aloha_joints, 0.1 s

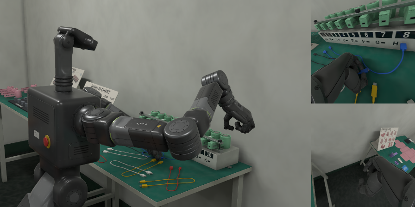R joints 106 77 -80 105 -109 91 -99, 471 -433 323, 15 26 -96, 65 -76 -10, 14, tips 17 27 106, 17 67 108, 6 44 75, -10 40 66, -22 39 60. L joints 81 30 -111 86 -146 63 -48, 588 154 -5, 23 -25 -94, -74 -68 0, 2, tips 18 -34 105, 18 -58 107, 7 -44 69, -9 -40 61, -21 -40 55. Torso joints 297. Base. Camera -611 -1337 776, 60 76 -25, 79 -61 1
[1.411, 0.520, -1.933, 1.509, -2.542, 1.102, -0.837, 0.02, 0.018, -0.034, 0.105, 0.018, -0.058, 0.107, 0.007, -0.044, 0.069, -0.009, -0.040, 0.061, -0.021, -0.040, 0.055, 1.851, 1.337, -1.398, 1.836, -1.895, 1.590, -1.737, 0.14, 0.017, 0.027, 0.106, 0.017, 0.067, 0.108, 0.006, 0.044, 0.075, -0.010, 0.040, 0.066, -0.022, 0.039, 0.060, 0.297, 0.000, 0.000, 0.000]

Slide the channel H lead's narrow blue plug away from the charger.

[1.409, 0.520, -1.934, 1.512, -2.540, 1.103, -0.836, 0.00, 0.018, -0.040, 0.103, 0.019, -0.052, 0.104, 0.007, -0.044, 0.066, -0.009, -0.040, 0.059, -0.021, -0.040, 0.053, 1.851, 1.336, -1.398, 1.836, -1.895, 1.590, -1.737, 0.15, 0.017, 0.026, 0.107, 0.017, 0.068, 0.108, 0.006, 0.043, 0.074, -0.010, 0.041, 0.066, -0.021, 0.039, 0.060, 0.297, 0.000, 0.000, 0.000]
